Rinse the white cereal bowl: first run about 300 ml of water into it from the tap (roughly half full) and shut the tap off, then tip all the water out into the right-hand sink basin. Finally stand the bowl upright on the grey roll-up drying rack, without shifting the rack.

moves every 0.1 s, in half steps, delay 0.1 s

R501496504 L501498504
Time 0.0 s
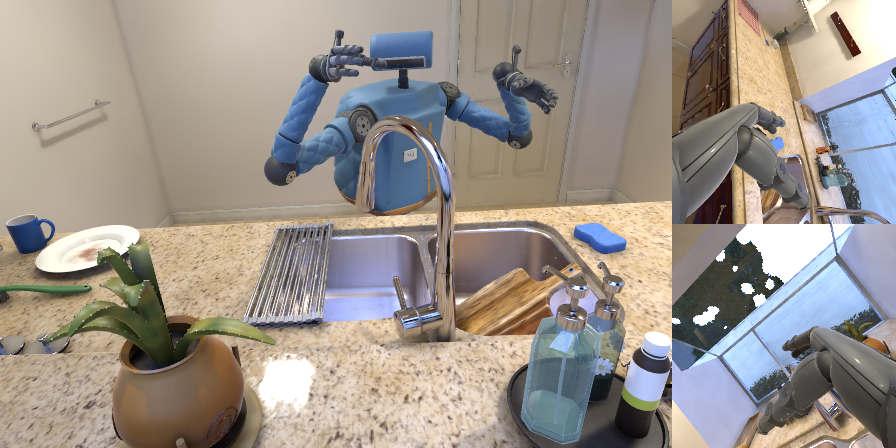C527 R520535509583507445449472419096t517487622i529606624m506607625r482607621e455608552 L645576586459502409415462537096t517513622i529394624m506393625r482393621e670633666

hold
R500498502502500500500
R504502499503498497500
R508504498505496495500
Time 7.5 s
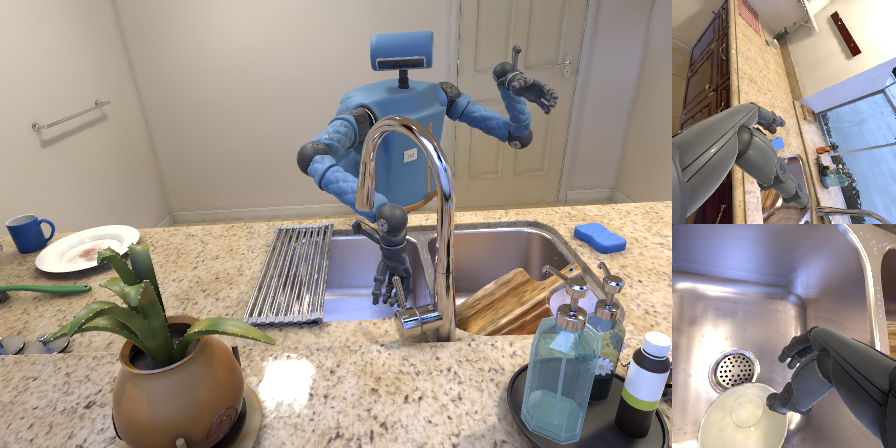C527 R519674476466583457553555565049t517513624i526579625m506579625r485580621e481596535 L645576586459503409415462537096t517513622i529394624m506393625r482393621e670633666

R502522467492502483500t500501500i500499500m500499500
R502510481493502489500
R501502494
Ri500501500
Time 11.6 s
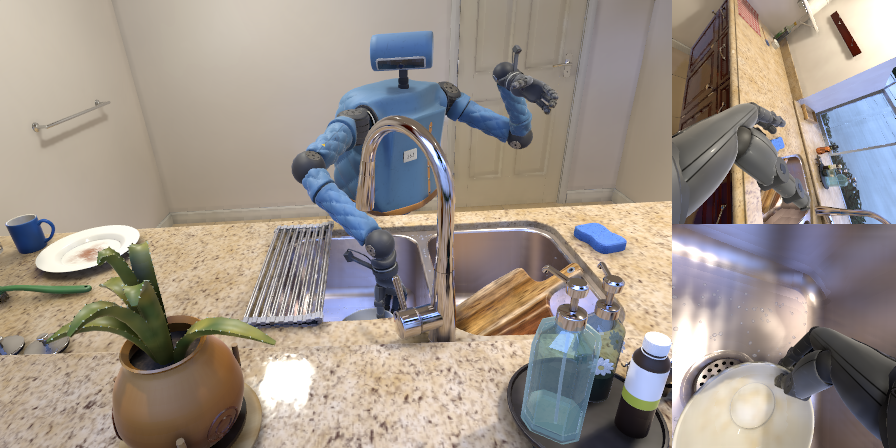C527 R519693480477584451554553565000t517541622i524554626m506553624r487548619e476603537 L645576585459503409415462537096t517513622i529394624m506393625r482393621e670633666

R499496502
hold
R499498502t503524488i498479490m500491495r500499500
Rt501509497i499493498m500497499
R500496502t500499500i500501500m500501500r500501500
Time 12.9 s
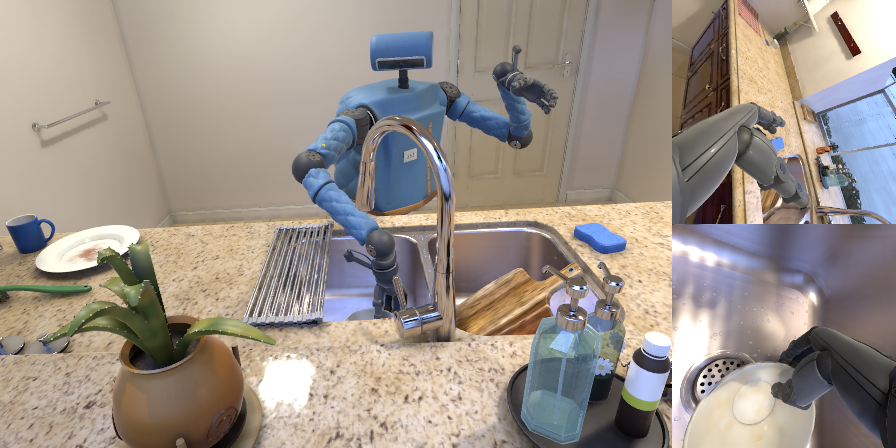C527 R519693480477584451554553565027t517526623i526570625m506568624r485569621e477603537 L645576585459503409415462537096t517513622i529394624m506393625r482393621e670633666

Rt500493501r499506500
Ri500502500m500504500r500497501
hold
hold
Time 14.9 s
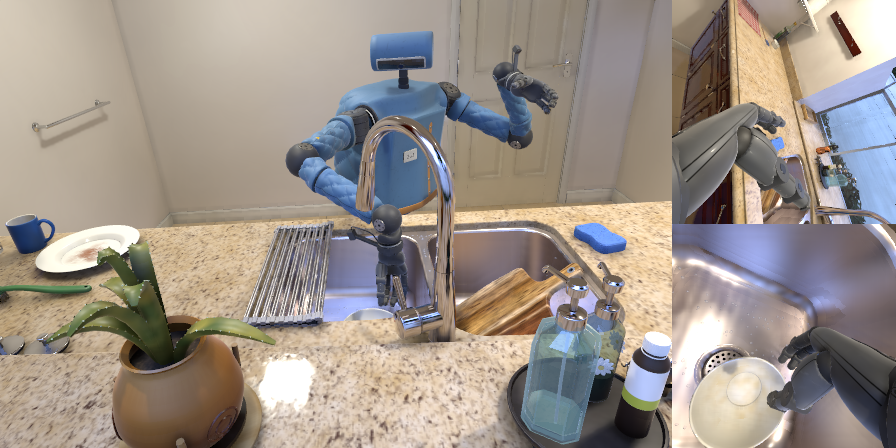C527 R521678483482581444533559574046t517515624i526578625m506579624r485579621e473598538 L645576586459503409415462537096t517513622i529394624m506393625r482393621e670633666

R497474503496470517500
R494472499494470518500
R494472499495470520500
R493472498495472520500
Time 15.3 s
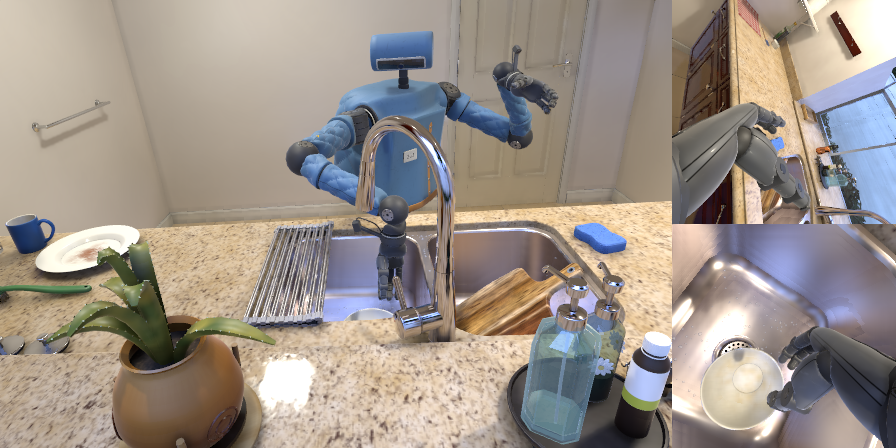C527 R520672482486577437507564577046t517515624i526578625m506579624r485579621e473596538 L645576586459503409415462537096t517513622i529394624m506393625r482393621e670633666

R494472493493472520500
R492472492493474522500
R491470490493474522500
R491470488491474523500
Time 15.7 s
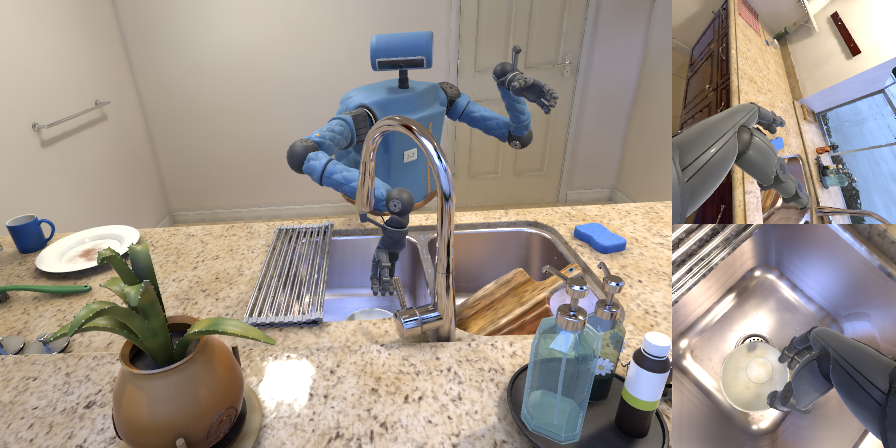C527 R518666480488572431480566572046t517515624i526578625m506579624r485579621e474595537 L645576586459503409415462537096t517513622i529394624m506393625r482393621e670633666

R490470486492476525500
R492468483492476525500e513486495
R493466481492476525500
R495466479490476525500
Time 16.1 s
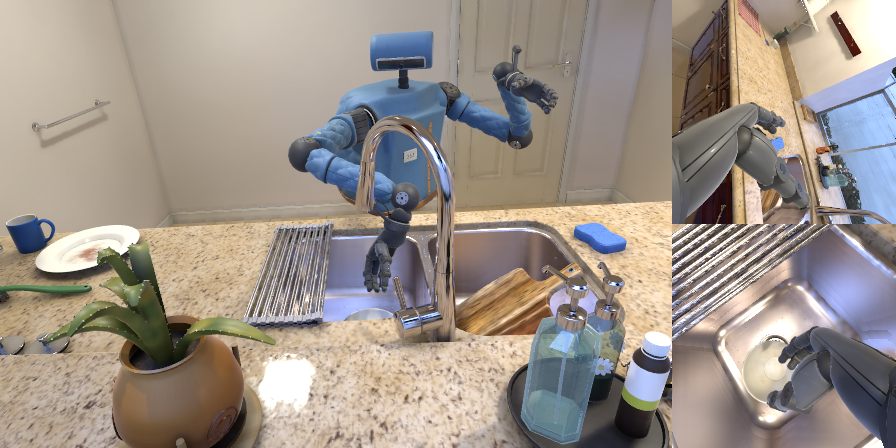C527 R516660476490565425454564562046t517515624i526578625m506579624r485579621e476593537 L645576585459503409415462537096t517513622i529394624m506393625r482393621e670633666

R494466477490476525500
R496464474492476525500
R499462471491476523500
R503460468490476525500
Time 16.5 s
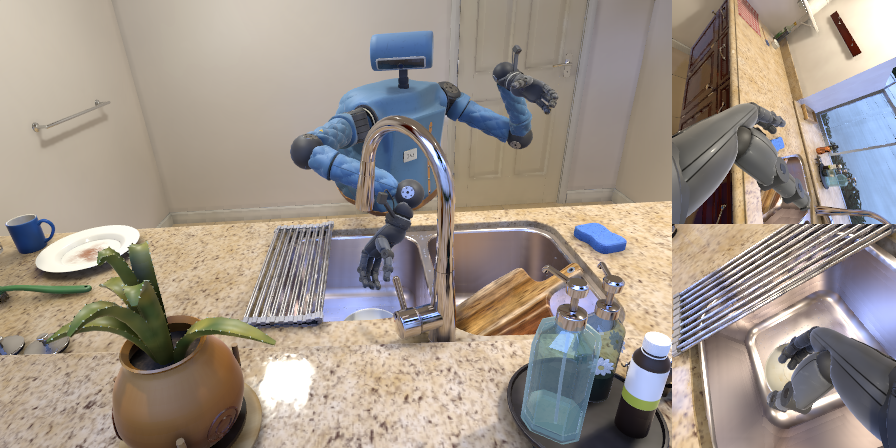C527 R515653470493558419432557547046t517515624i526578625m506579624r485579621e477591536 L645576586459503409415462537096t517513622i529394624m506393625r482393621e670633666

R504456466488478526500
R506452464488480526500
R509448461488480528500
R512446458489480530500
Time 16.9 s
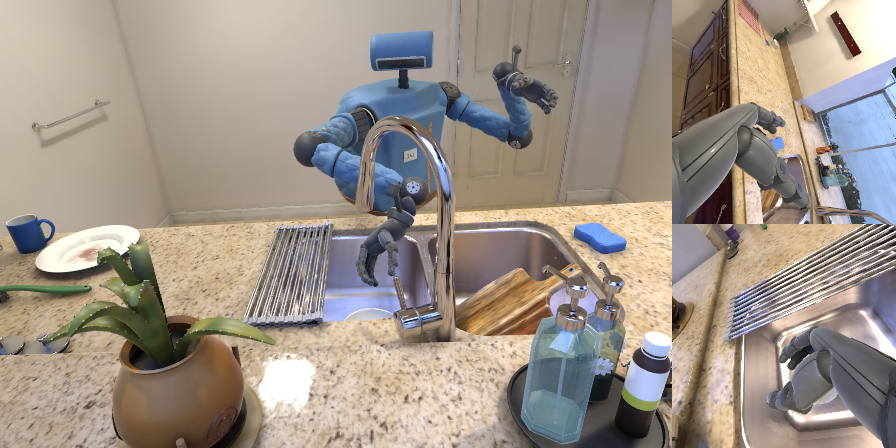C527 R516644462497551414416545529046t517515624i526578625m506579624r485579621e480589535 L645576586459503409415462537096t517513622i529394624m506393625r482393621e670633666

R514442455489484530500e538480489
R515440453486486528500e541476490
R515440451485488530500e547484489
R513446452485490532500
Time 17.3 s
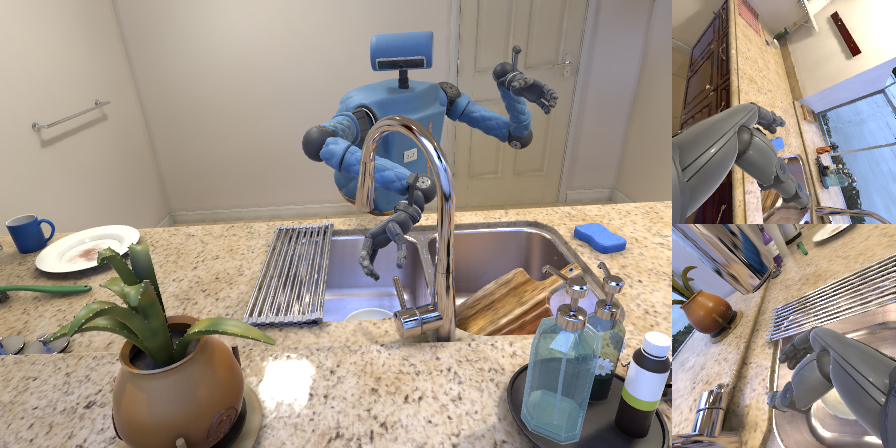C527 R520632451498543410405526514046t517515624i526578625m506579624r485579621e487585533 L645576585459503409415462537096t517513622i529394624m506393625r482393621e670633666

R511460454489490530500
R507474461492490525500
R502486475496492517500
R501494487498494511500
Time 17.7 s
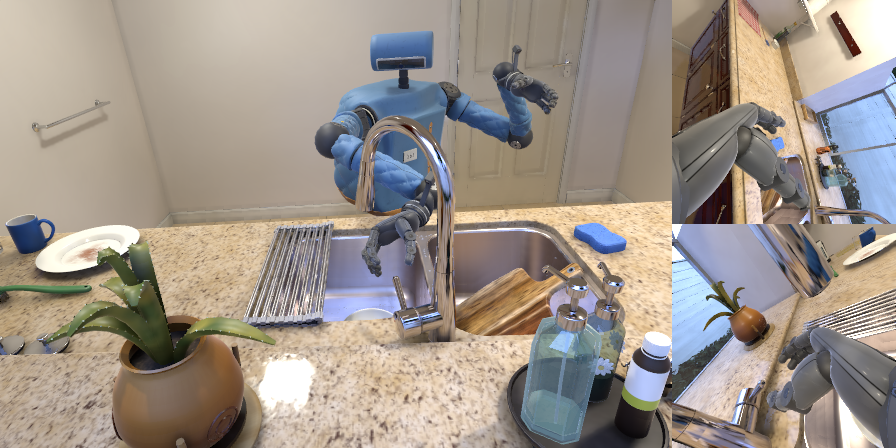C527 R522623440497535406400505505046t517515624i526578625m506579624r485579621e495584532 L645576585459503409415462537096t517513622i529394624m506393625r482393621e670633666

R499496496
hold
hold
hold
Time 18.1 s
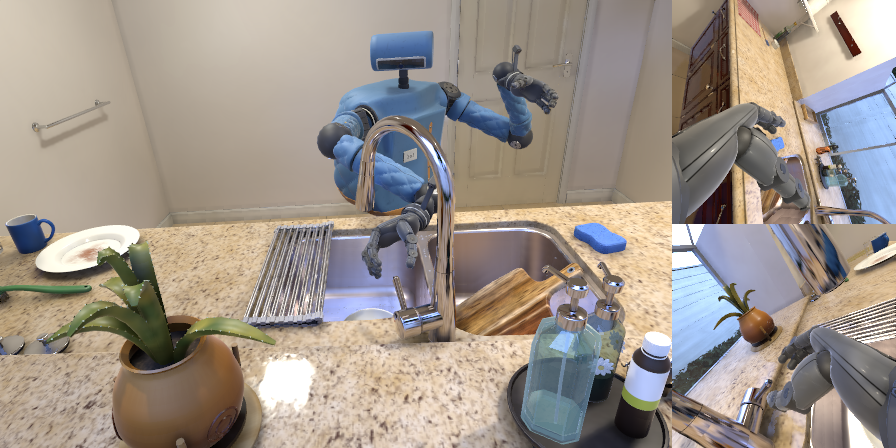C527 R522622438498534406400500503046t517515624i526578625m506579624r485579621e496584531 L645576586459503409415462537096t517513622i529394624m506393625r482393621e670633666

hold
R501500498t500506500i499494500m500495500r501494500
R502504489t500512500i499489500m500489500r501489500
R500508475t500513500i499488500m500488500r501488500
R502512465t500512500i499488500m500488500r501488500
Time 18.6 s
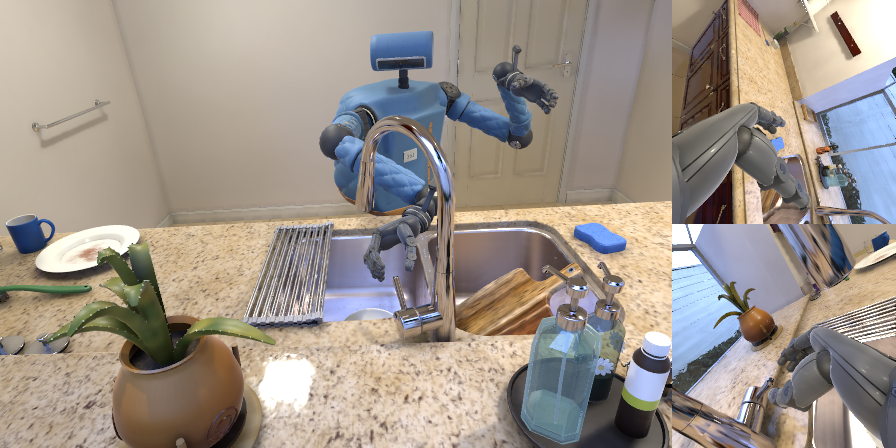C527 R522624435498534406400500503032t517523624i526571625m506571625r485571621e497585531 L645576586459503409415462537096t517513622i529394624m506393625r482393621e670633666

R503514460t500504499i500497500m500499500r501494500
R501514463500502500500t501516495i499490497m500496498r500496500
R500508473t500501500i500498500m500499500r500498500
R501504485t501511497i499492498m500495499r500496500
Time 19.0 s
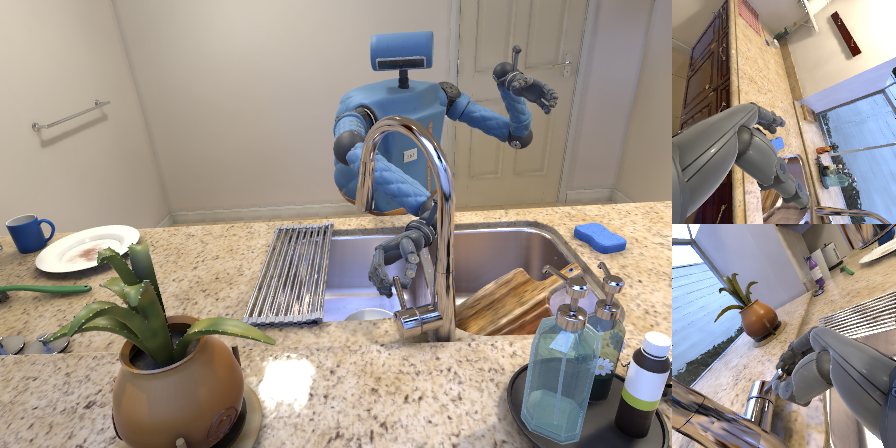C527 R522628426497534406400500504011t517535622i525561624m506564624r486563621e506589530 L645576585459503409415462537096t517513622i529394624m506393625r482393621e670633666

R499500494t503521491i499486495m500493498r500495500
Rt504529487i499483493m500492497
Rt503520491i499486494m500496498
Rt502512496i499489496m500500501r500498500
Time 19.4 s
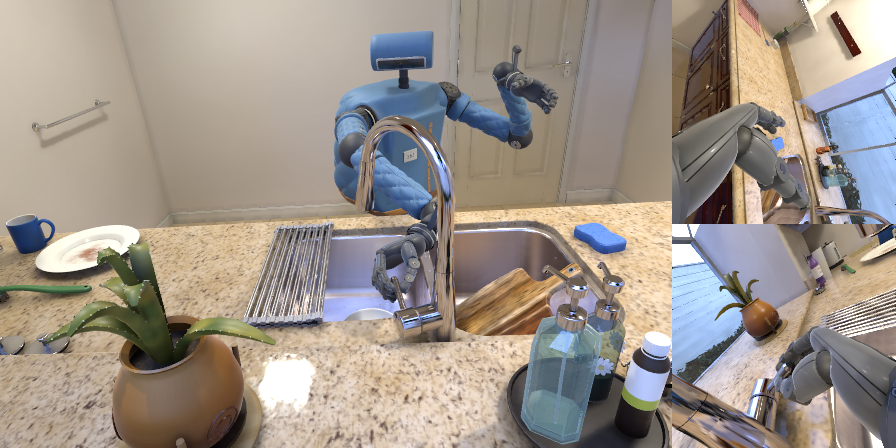C527 R523628424497534406400500504003t516539621i525561624m506557622r486558621e509591529 L645576586459503409415462537096t517513622i529394624m506393625r482393621e670633666

Rt502503500i499493498m500503502r500499500
Rt502501500i499493498
Rt502497501i500496499m500504501
Rt501496501i500497499
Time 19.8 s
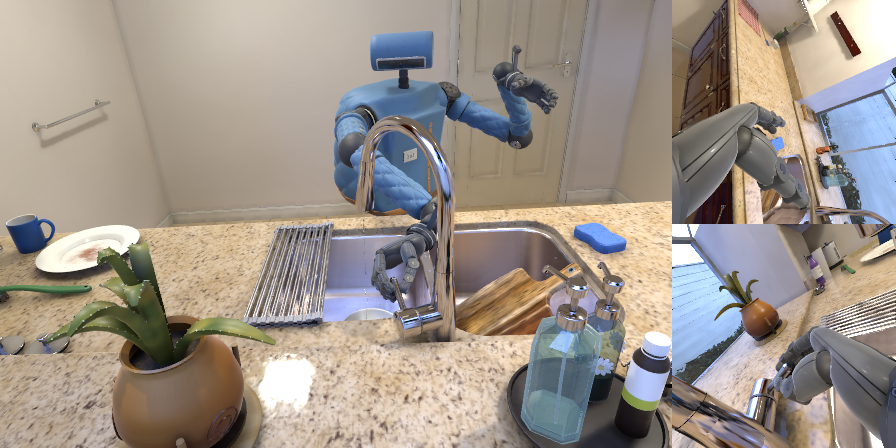C527 R522628425497534406400500504007t517537622i525561624m506559623r487557621e509591529 L645576586459503409415462537096t517513622i529394624m506393625r482393621e670633666

hold
R501496504t500500501i500497499r500499500
R488496501500496500500t500502500i500498500
R470496497501490498500i500498500
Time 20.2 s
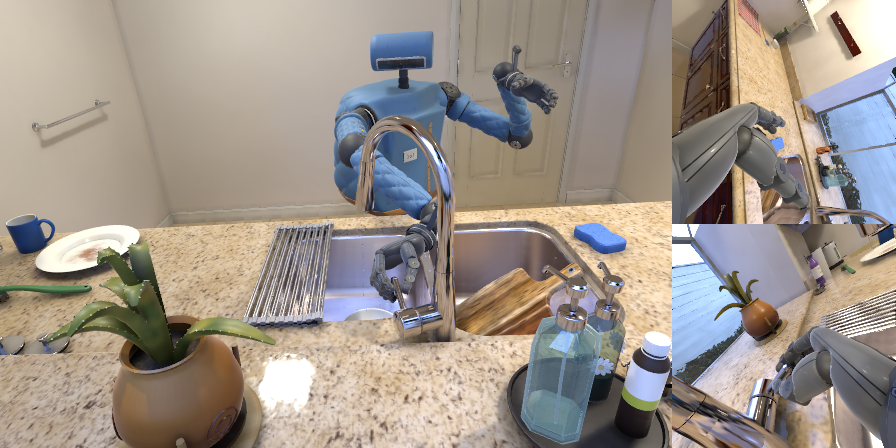C527 R522628424497534406400500503011t517534623i525560624m506562624r487556621e509591529 L645576586459503409415462537096t517513622i529394624m506393625r482393621e670633666

R461496493502486493500m500499500
R463496491502486491500
R474498494501492496500
Rt500502499
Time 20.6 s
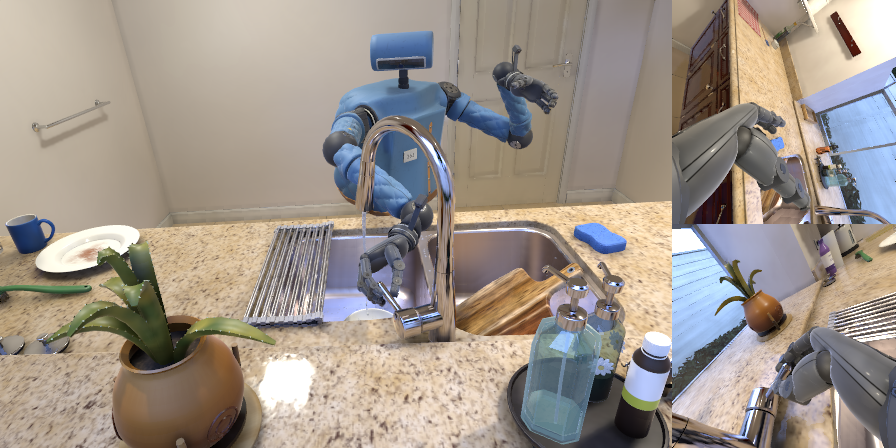C527 R515628422508535407400505494012t517532624i525561625m506561624r487556621e499590530 L645576586459503409415462537096t517513622i529394624m506393625r482393621e670633666

R497496503500500500500m500501501
Rt500502500i500498500
hold
hold
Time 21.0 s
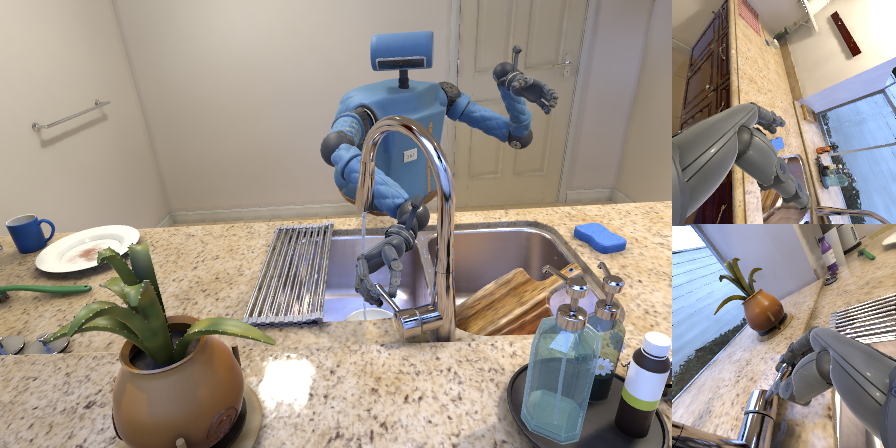C527 R515628422508536407400505493013t517531624i525561625m506562625r487556621e497590530 L645576586459503409415462537096t517513622i529394624m506393625r482393621e670633666

Rt500502499
hold
hold
hold
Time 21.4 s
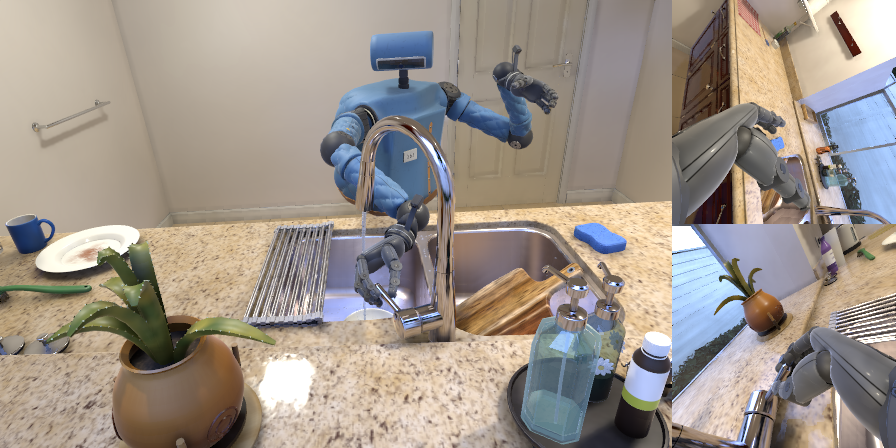C527 R515628422508536407400505493014t517531624i525560625m506562625r487556621e497590530 L645576585459503409415462537096t517513622i529394624m506393625r482393621e670633666

Rt500502500
hold
hold
hold
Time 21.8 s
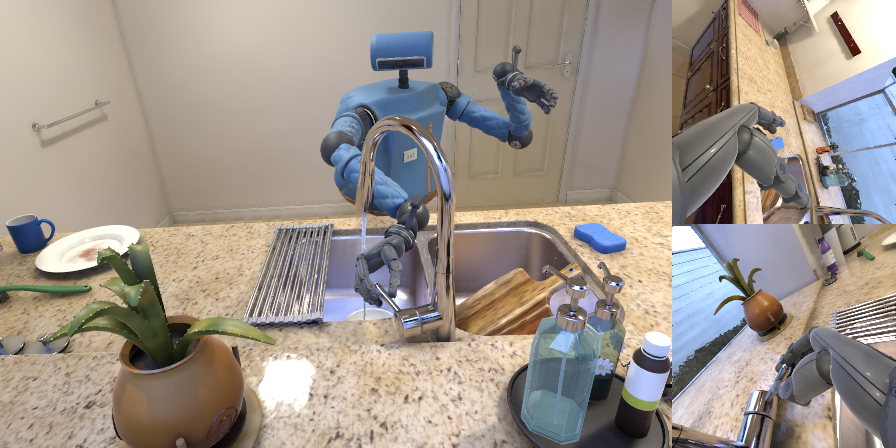C527 R515628422508536407400505493014t517531624i525560625m506562625r487556621e497590530 L645576586459503409415462537096t517513622i529394624m506393625r482393621e670633666

hold
hold
hold
hold
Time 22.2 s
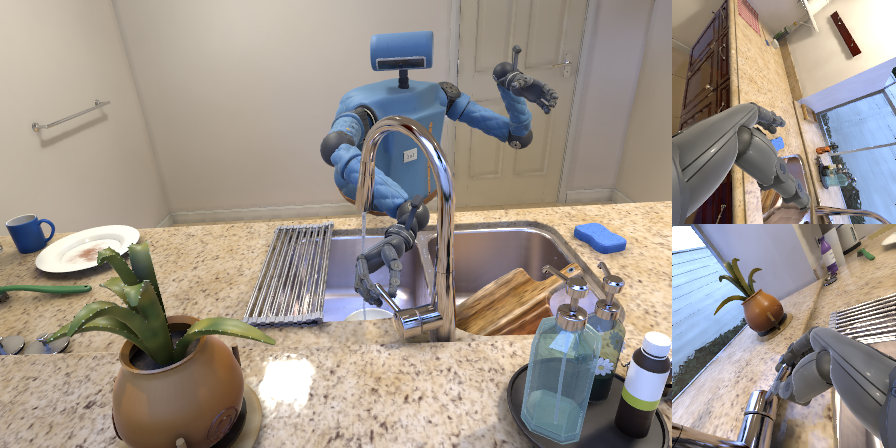C527 R515628422508536407400505493014t517531624i525560625m506562625r487556621e497590530 L645576586459503409415462537096t517513622i529394624m506393625r482393621e670633666

hold
Ri500499500
hold
hold
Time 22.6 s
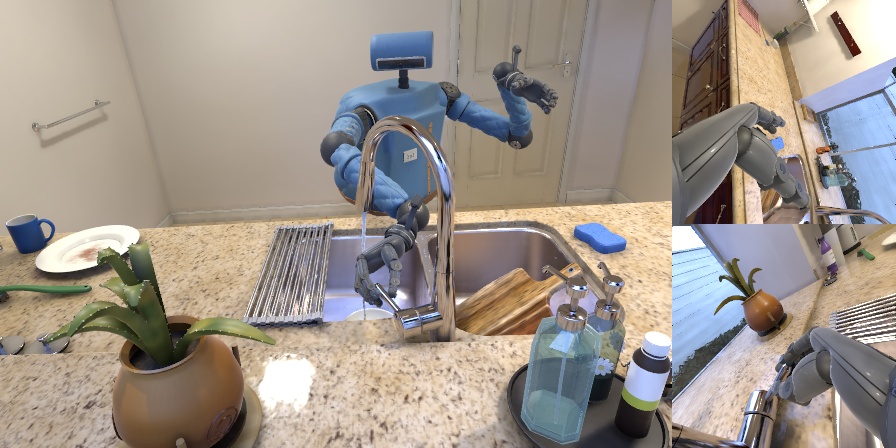C527 R515628422508536407400505493014t517531624i525560625m506562625r487556621e497590530 L645576586459503409415462537096t517513622i529394624m506393625r482393621e670633666

Ri500499499
hold
hold
hold
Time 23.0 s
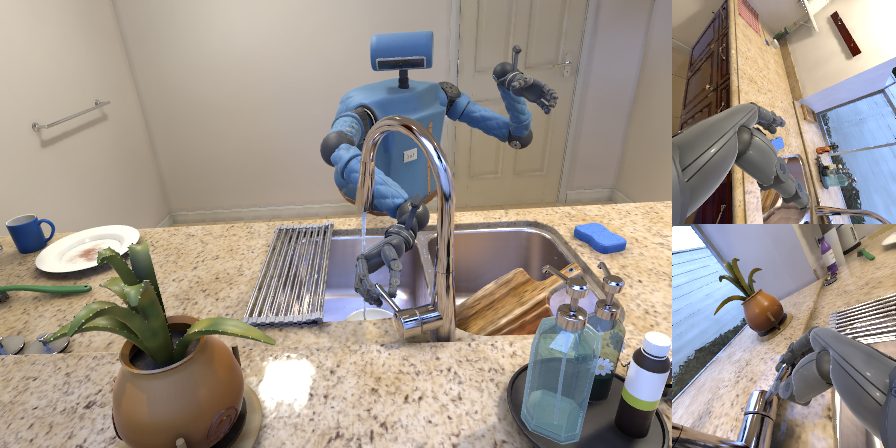C527 R515628422508536407400505493014t517531624i525560625m506562625r487556621e497590530 L645576586459503409415462537096t517513622i529394624m506393625r482393621e670633666

hold
hold
hold
hold
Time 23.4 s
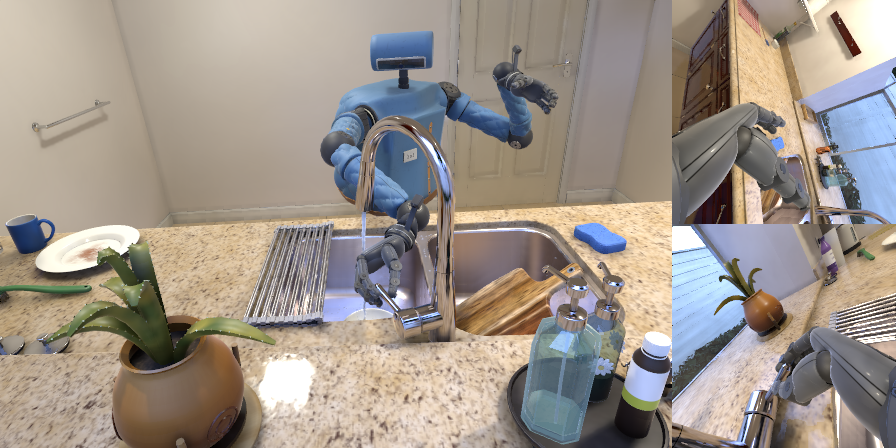C527 R515628422508536407400505493014t517531624i525561625m506562625r487556621e497590530 L645576586459503409415462537096t517513622i529394624m506393625r482393621e670633666

hold
hold
hold
hold
